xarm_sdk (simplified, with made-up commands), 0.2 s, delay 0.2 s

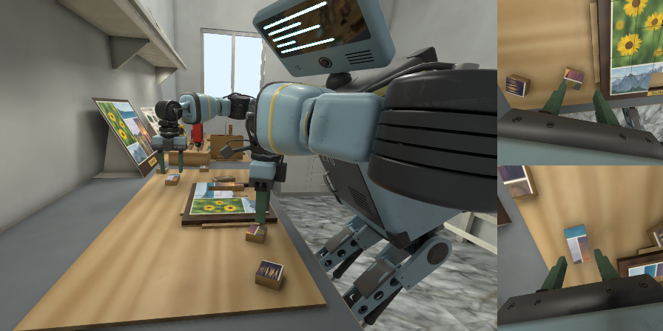R 645 -172 62, 0 1 -100, -100 2 0, 52. L 383 195 67, 0 1 -100, -36 -93 -1, 51. Base. Camera 488 651 291, -15 -96 -25, -99 14 4
right.set_servo_cartesian([645.0, -172.4, 62.1, 179.7, 0.3, -91.1])
right.set_gripper_position(401)
left.set_servo_cartesian([382.7, 194.7, 66.7, -179.6, 0.1, -20.9])
left.set_gripper_position(396)
base.move(0.0, 0.0, 0.0)

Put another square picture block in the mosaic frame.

right.set_servo_cartesian([644.9, -181.7, 48.0, 179.8, 0.3, -91.1])
left.set_servo_cartesian([382.7, 194.6, 66.8, -179.6, 0.1, -20.9])
